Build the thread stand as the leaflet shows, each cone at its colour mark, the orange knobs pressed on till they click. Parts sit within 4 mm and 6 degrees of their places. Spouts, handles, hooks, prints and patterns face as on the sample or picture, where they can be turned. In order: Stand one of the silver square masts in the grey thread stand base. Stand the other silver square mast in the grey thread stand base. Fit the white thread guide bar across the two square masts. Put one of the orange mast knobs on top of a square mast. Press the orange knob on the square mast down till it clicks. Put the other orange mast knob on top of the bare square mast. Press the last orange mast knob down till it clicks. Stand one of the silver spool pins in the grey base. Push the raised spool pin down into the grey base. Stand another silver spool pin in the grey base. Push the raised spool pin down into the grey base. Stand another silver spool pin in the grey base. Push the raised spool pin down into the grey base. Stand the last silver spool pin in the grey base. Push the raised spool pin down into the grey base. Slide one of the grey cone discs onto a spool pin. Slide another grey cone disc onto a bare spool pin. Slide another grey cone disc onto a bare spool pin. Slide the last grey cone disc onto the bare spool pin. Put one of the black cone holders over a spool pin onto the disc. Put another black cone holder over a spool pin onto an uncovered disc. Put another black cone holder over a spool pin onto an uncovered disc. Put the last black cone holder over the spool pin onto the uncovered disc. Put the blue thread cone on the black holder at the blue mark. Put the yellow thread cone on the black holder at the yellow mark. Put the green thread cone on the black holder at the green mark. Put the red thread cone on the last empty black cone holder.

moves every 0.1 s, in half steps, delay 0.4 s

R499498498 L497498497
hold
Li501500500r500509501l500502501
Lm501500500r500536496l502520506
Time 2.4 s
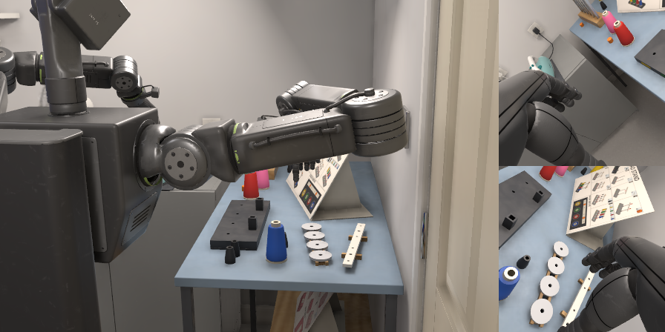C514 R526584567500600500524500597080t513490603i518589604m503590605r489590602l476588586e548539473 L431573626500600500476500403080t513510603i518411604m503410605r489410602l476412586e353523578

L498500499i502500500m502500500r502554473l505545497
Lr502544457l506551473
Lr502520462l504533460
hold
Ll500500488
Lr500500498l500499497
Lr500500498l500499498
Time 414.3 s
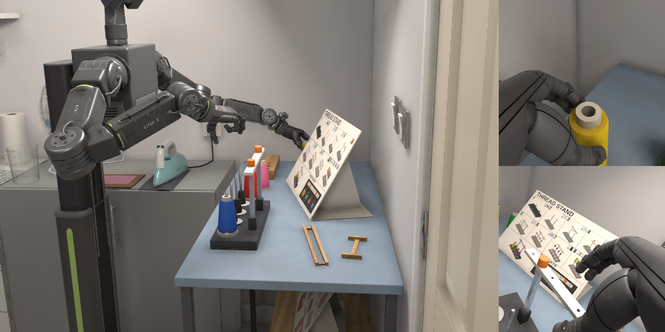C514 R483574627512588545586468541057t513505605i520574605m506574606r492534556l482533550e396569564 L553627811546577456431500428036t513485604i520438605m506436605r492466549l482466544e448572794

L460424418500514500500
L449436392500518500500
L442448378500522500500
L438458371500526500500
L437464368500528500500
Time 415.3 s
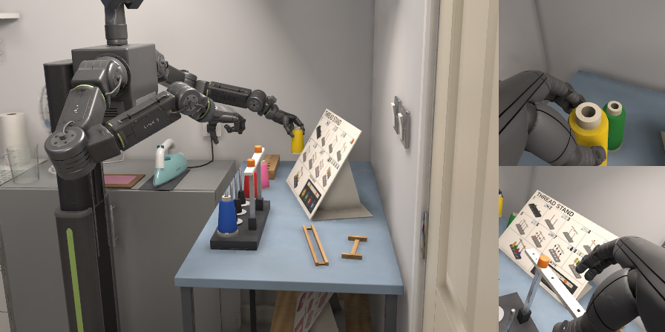C514 R483574627512588545586468541057t513505605i520574605m506574606r492534556l482533550e396569564 L540607783537578449419501442036t513485604i520438605m506436605r492465548l482465543e431557808

L434470372500536500500
L432468371500536500500
L431466373500536500500
L431464375499536502500
L429464375499536502500
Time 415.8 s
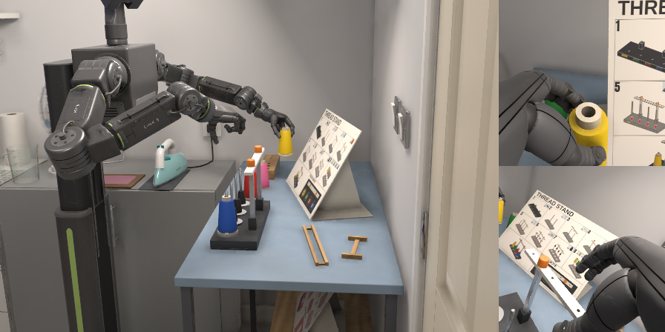C514 R483574627512588545586468541057t513505605i520574605m506574606r492534556l482533550e396569564 L525601753523578442407501464036t513485604i520438605m506436605r492465548l482465543e430553809

L429462375500534500500
L429462375500532500500
L428462376500530500500
L429466375500530500500
L431470373500528500500
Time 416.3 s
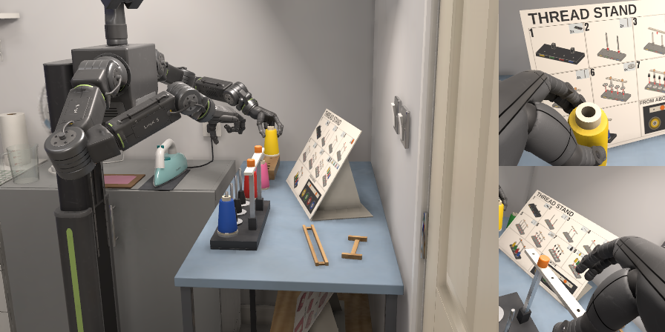C514 R483574627512588545586468541057t513505605i520574605m506574606r492534556l482533550e396569564 L512595730510579439401500485036t513485604i520438605m506436605r492465548l482465543e432559807

L438474373500524500500
L446482379500520500500e566572410
L458490391500514500500e561562413
L469496417500510500500
L481498443
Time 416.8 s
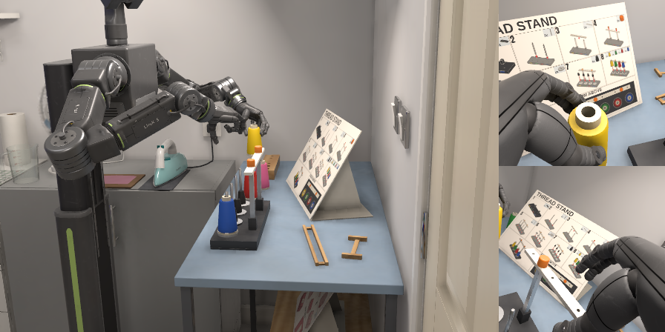C514 R483574627512588545586468541057t513505605i520574605m506574606r492534556l482533550e396569564 L498588704497579439400500505036t513485604i520438605m506436605r492465548l482465543e442574796

L488498470500504500500
hold
hold
hold
Li500506499m499506499r500499499
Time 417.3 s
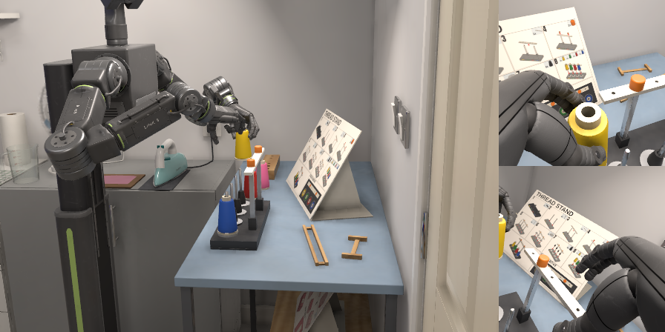C514 R483574626512588546586468540057t513505605i520574605m506574606r492534556l482533550e396569564 L491587686492579440401500513036t513485604i520438605m506436605r492465548l482465543e451583782

hold
L499500502
hold
hold
L499500502
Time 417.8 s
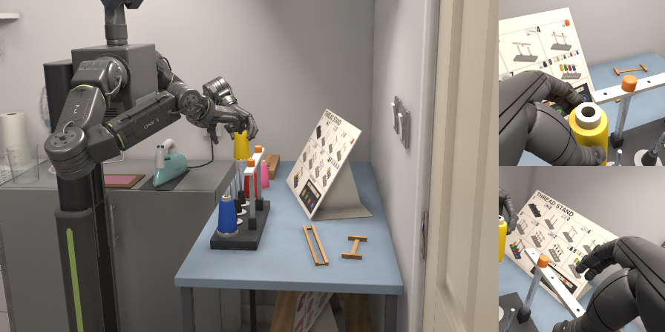C514 R483574627512588546586468540057t513505605i520574605m506574606r492534556l482533550e396569564 L491587685492579440401500514036t513485604i520438605m505436605r492464547l482465543e451583781

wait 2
L496500491498500499500
L494502478
L491504458496500501500e522508467
L489506443496500501500e531510457
L489508443496500501500e525512455
L491514452e513518460
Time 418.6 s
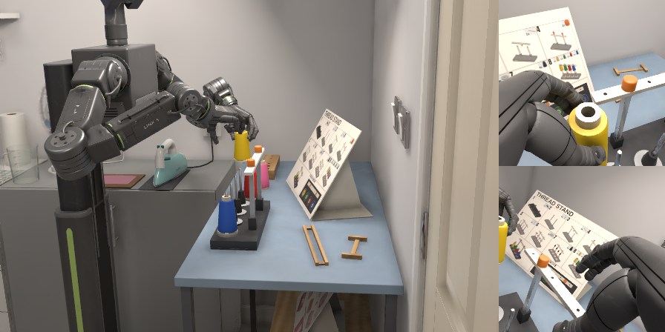C514 R483574627512588546586468540057t513505605i520574605m506574606r492534556l482533550e396569564 L491588683492579439401500514036t513485604i520438605m505436605r492464547l482465543e452584780

L493518471e501516475
L495522488498500499500e492512492
L497522497
L498520501
hold
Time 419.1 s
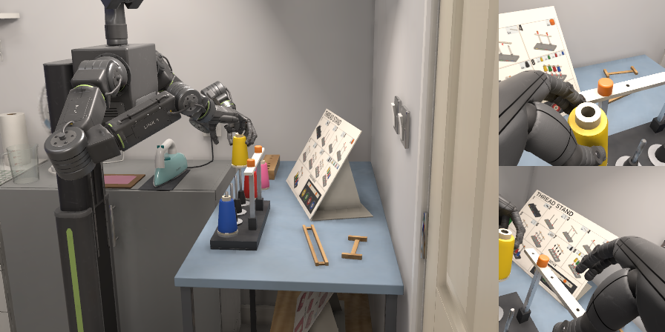C514 R483574626512588546586468540057t513505605i520574605m506574606r492534556l482533550e396569564 L489590673491578438401500514036t513485604i520438605m505436605r492464547l482465543e455587772

hold
hold
hold
L498508501
L498520501
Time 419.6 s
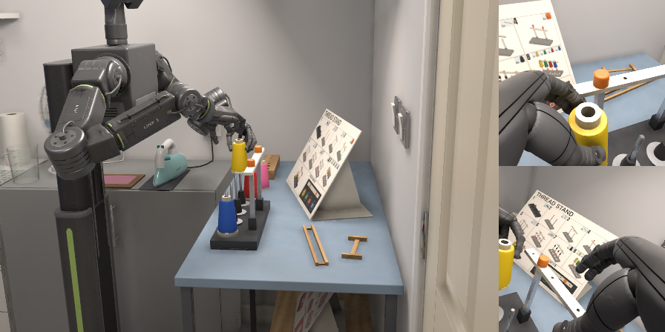C514 R483574626512588546586468540057t513505605i520574605m506574606r492534556l482533550e396569564 L489594672491577437401500514036t513485604i520438605m505436605r492464547l482465543e454589772

L498542501
L498562499
L498582499
L498592499
L498588499
L498576499e477514502
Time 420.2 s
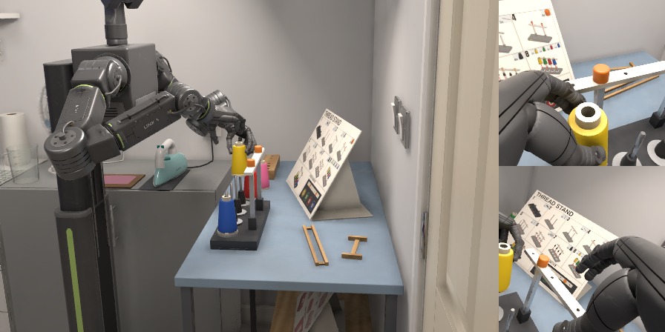C514 R483574626512588546586468540057t513505605i520574605m506574606r492534556l482533550e396569564 L489598672491577437401500514036t513485604i520438605m505436605r492464547l482465543e451590773

L498554501
L498536501
L499518502
Lt501491498i499505499m500504499
L498504501t500497500i500502500m500501500
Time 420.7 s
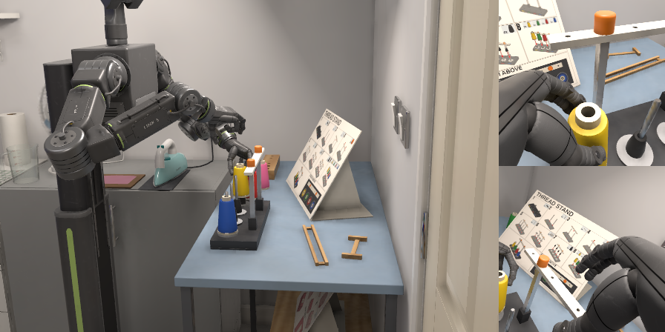C514 R482574626512588546586468540057t513505605i520574605m506574606r492534556l482533550e396569564 L489615672491577437401500514036t513485604i520438605m505436605r492464547l482465543e444594773

L498502501t500501500i500499500m500499500
Lt500501500i500498500
Lt500501500i500498500m500498500
Lt500502500i500497500m500497500
Lt500506500i500494500m500494500r500501501l500500501
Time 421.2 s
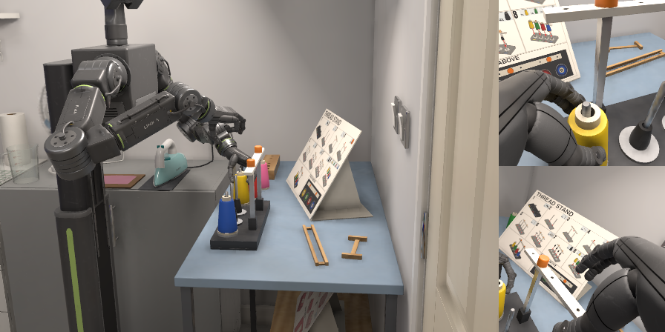C514 R483574626512588546586468540057t513505605i520574605m506574606r492534556l482533550e396569564 L489619672491577437401500514037t513486604i520437605m505435605r492464547l482465543e444594773

Lt500507500i500491500m500493500l500502502
Li500493500r500502505l500501504
Lr500501504l500501503
hold
L500496508r500500502l500500501
L500492516l500500501
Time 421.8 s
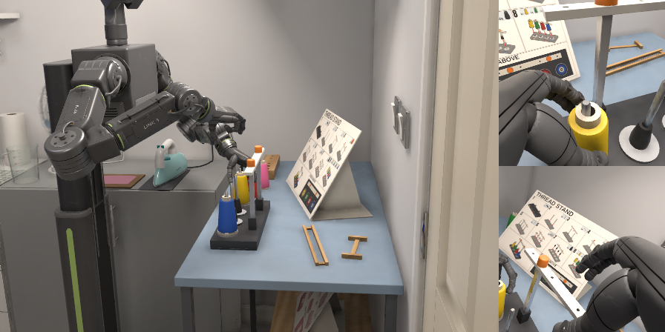C514 R483574626512588546586468540057t513505605i520574605m506574606r492534556l482533550e396569564 L489619672491577437401500514052t513493604i520428605m505428605r492465548l482466544e443594773

L503482534r500500502l500500501
L504472553r500500502l500500501
L512462576500498500500t500502500i500498500m500498500l501500501
L520456595502494501500r500500502l501500502
L532458610506488502500
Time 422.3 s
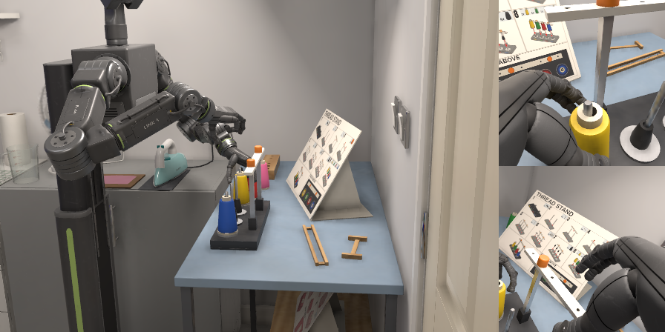C514 R483574626512588546586468540057t513505605i520574605m506574606r492534556l482533550e396569564 L489618673491577437401500514056t513495604i520426605m505426605r492466553l482467547e443593775

L547464621508484502500
L561474625510478503500e493418571
L571482625512474503500
L576486625513470504500
L577488625513468504500
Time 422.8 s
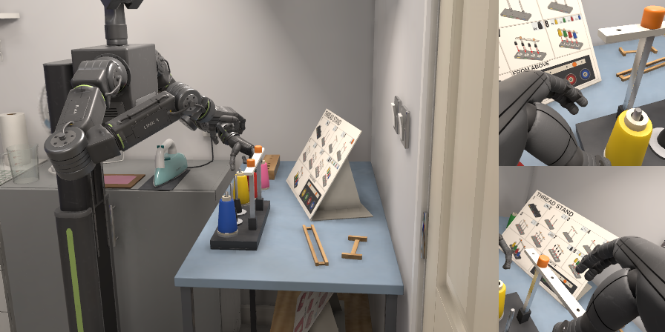C514 R482574627512588546586468540057t513505605i520574605m506574606r492534556l482533550e396569564 L495610693494579438400499508059t513496604i520425605m505425605r492466556l482467550e442581790

L576488625515466504500
L576490625515464506500
L576488625517462505500
L574486624517460505500
L573484626519460505500
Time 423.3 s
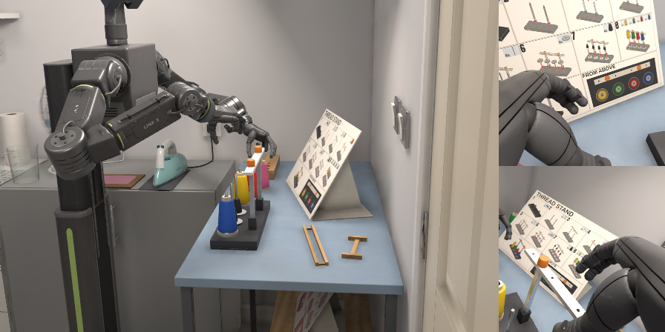C514 R483574627512588546586468540057t513505605i520574605m506574606r492534556l482533550e396569564 L511608718503584445401496488059t513496604i520425605m505425605r492466556l482467550e440567800

L574482624517460505500
L576482625517460505500e522486496
L578484623517462505500e527492491
L580484622517464505500
L581488620515466504500
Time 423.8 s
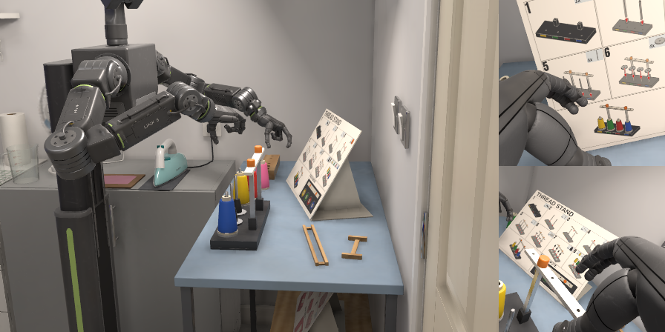C514 R483574627512588546586468540057t513505605i520574605m506574606r492534556l482533550e396569564 L525605742512589456407495464059t513496604i520425605m505425605r492466556l482467550e441561803

L582492616515468504500
L585500613513470504500
L581512599512476503500
L574528578510480503500
L560538554508486502500
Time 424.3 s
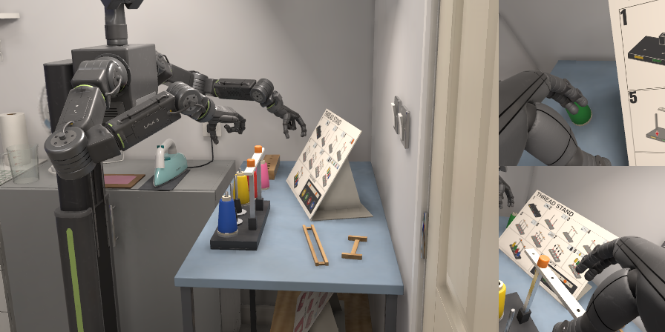C514 R483574627512588545586468540057t513505605i520574605m506574606r492534556l482533550e396569564 L544603770518594471421497439059t513496604i520425605m505425605r492466556l482467550e447561800

L541538530506490500500
L525528513
L512516503
hold
L498502499
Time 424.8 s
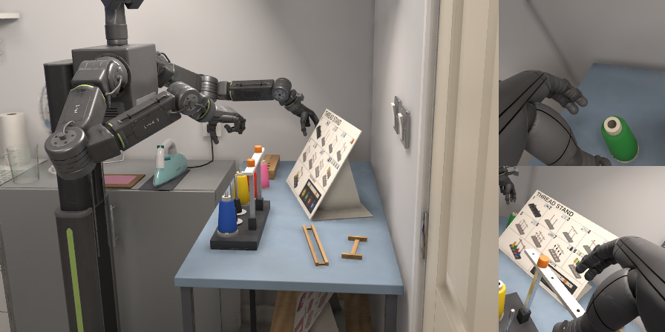C514 R483574627512588545586468540057t513505605i520574605m506574606r492534556l482533550e396569564 L558608786519596479430499429059t513496604i520425605m505425605r492466556l482467550e458564791

hold
hold
hold
hold
hold
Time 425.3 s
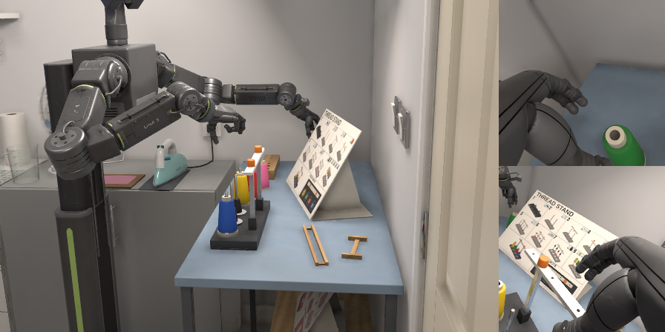C514 R483574627512588545586468541057t513505605i520574605m506574606r492534556l482533550e396569564 L560610787520596481431500428059t513496604i520425605m505425605r492466556l482467550e459565790

L498498499
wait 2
L499506496
L502516494
L507534489502500501500
L510548486
L513554485
L513552485t500497500i500502500m500503500
L510542488t500495500i500505500m500505500
L507532489t500495500m500505500
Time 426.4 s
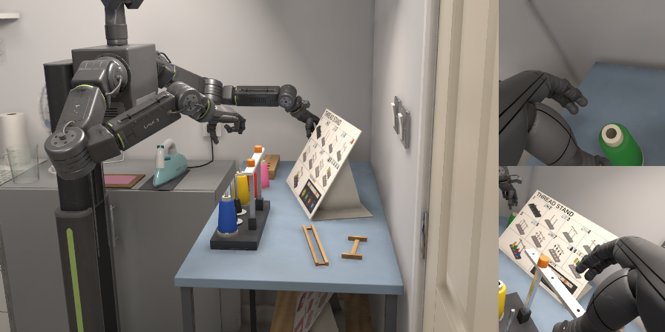C514 R483574627512588545586468541057t513505605i520574605m506574606r492534556l482533550e396569564 L561614785520596481431500428059t513496604i520425605m505425605r492466556l482467550e460567787

L502520494t500495500i500505500m500505500
Lt500495500i500505500m500505500
Li500505500m500505500
L498500499t500496500i500505500m500505500
Lt500496500i500505500m500505500
